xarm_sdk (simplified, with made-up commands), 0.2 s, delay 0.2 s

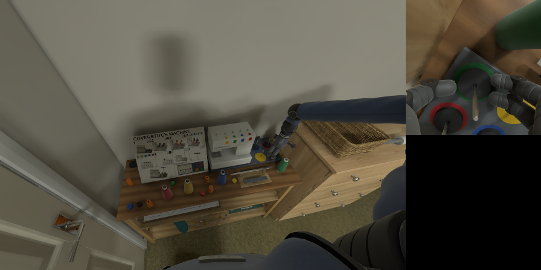R 661 -647 33, 0 1 -100, -48 88 1, 50, tips 0 -37 160, 15 35 161, -15 35 161. Base. Camera 136 -28 879, 69 -15 -71, -22 -98 -1
arm.set_servo_cartesian([660.9, -647.4, 33.3, 179.6, 0.3, -151.3])
arm.set_gripper_position(278)
arm.move_thumb(0.0, -37.2, 160.4)
arm.move_index(15.2, 35.1, 161.3)
arm.move_middle(-15.2, 35.3, 161.5)
base.move(0.0, 0.0, 0.0)

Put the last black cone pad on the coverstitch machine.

arm.set_servo_cartesian([661.0, -645.7, 109.9, 179.6, 0.4, -151.3])
arm.set_gripper_position(281)
arm.move_thumb(0.0, -37.7, 160.5)
arm.move_index(15.2, 35.5, 161.4)
arm.move_middle(-15.2, 35.6, 161.6)
